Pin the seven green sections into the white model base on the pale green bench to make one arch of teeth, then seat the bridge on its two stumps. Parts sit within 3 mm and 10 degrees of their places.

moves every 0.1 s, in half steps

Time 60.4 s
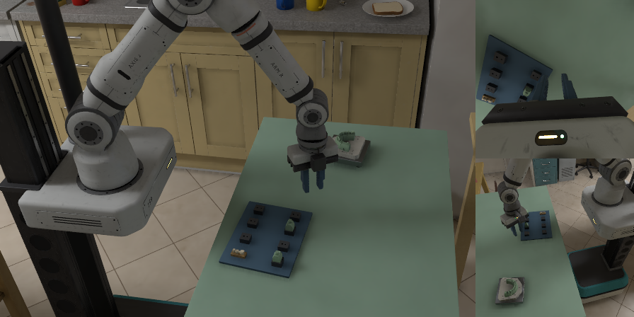C537 R530724511501600501596499528026e471591514

R439500394499544503500
R440500396499544503500
R440500396498546501500
R443502403498544501500
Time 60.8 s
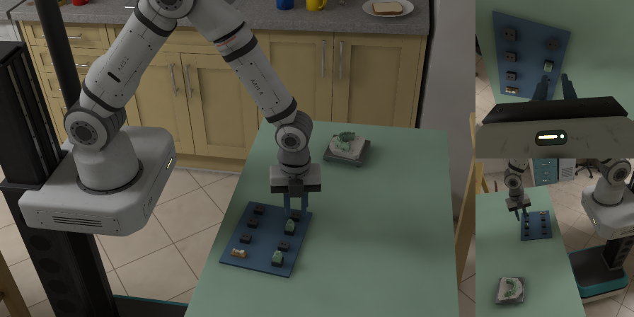C537 R516724487500600500600500492026e465589502

R449504414500540500500
R457510427500532500500
R466516441498524501500
R478522460498514501500
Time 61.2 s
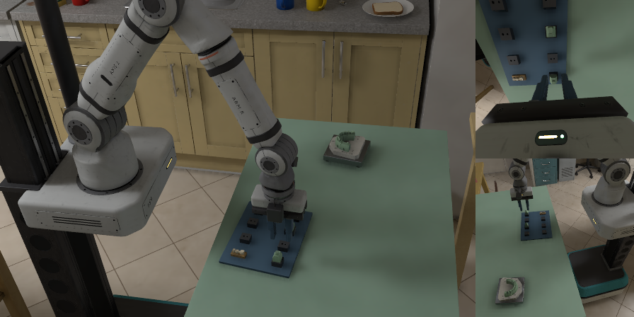C537 R507726471500600500595500468026e461589493

R489524478
R496520491
R499510498
hold
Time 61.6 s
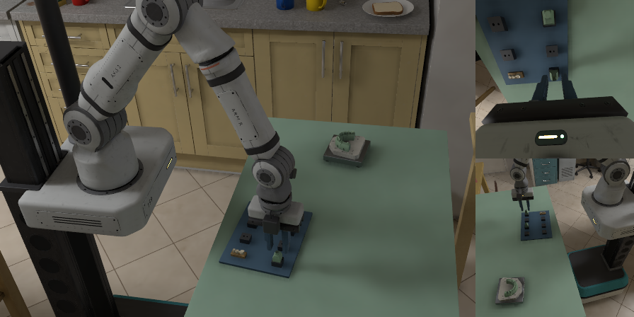C537 R505730468500600500594500466026e463591490

hold
R498516501
R498530501
R498534501
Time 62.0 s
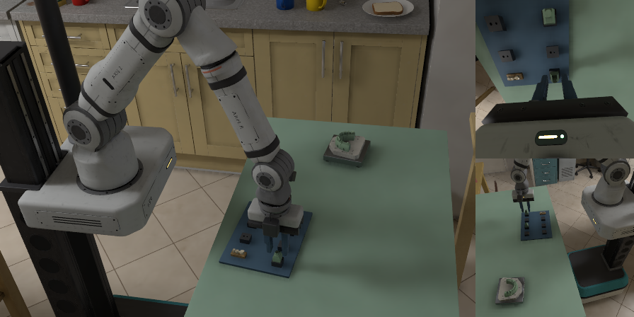C537 R505733468500600500594500466026e465593489

R500528500
R498516501
hold
hold
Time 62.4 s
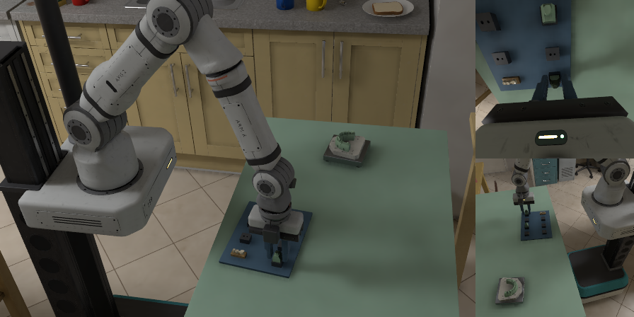C537 R505737468500600500594500466026e467595488

hold
hold
R500500500500500500474
hold
hold
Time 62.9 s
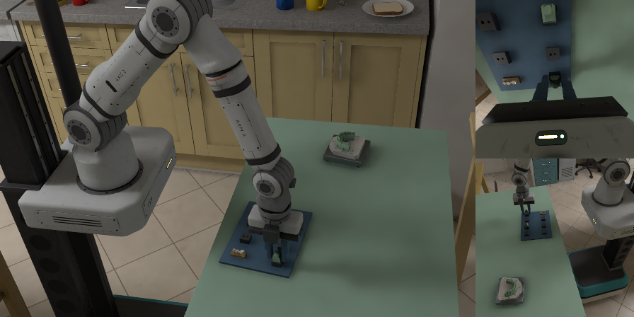C537 R505737468500600500594500466020e467595488

hold
hold
hold
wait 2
R500482500
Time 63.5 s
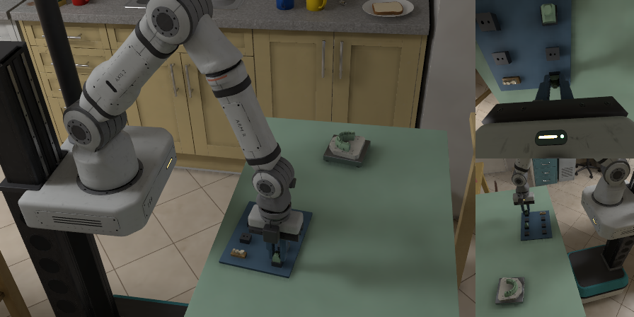C537 R505737468500600500594500466017e467595488

R501462502
R504442509500502500500
R513434522500504500500
R532442551500512500500
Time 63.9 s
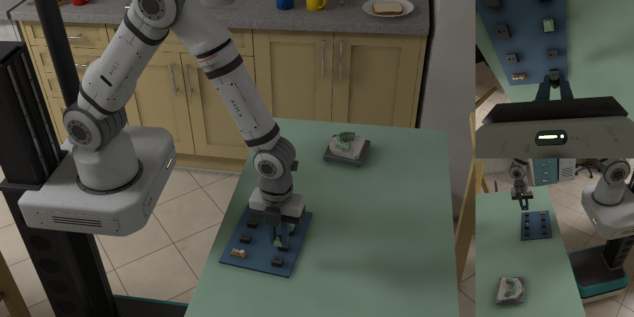C537 R507725471500600500593499464017e461589492

R550460578501520502500
R561480597501532502500
R566492603502542499500
R566500606502548499500
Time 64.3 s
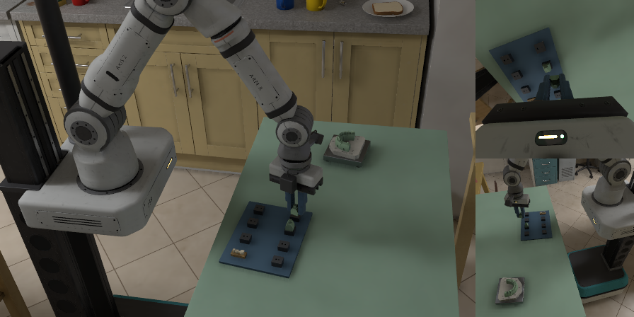C537 R519721491500600499581500442017e464587504

R566500606502552499500
R568500607502552499500
R568500607502552499500
R568500607502552499500
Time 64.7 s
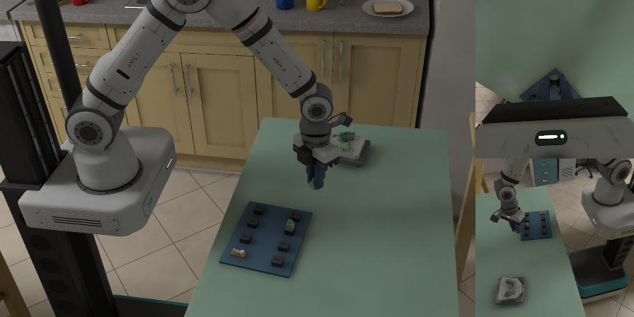C537 R533721513500600499555500416017e471591515

R567500605502554499500
R566500606502554499500
R566500606502552499500
R567500605502552499500
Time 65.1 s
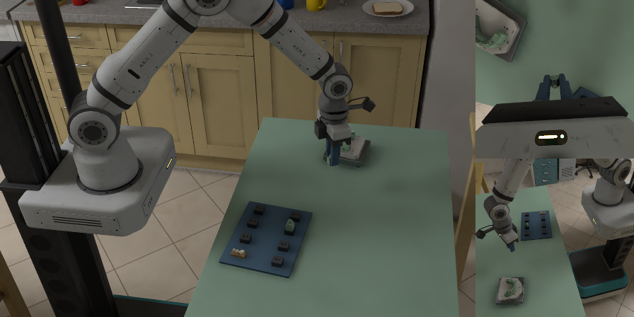C537 R547721536500600499520499402017e477598527

R567500605502552499500
R566500606502552499500
R565500604502552499500
R560500595502548499500
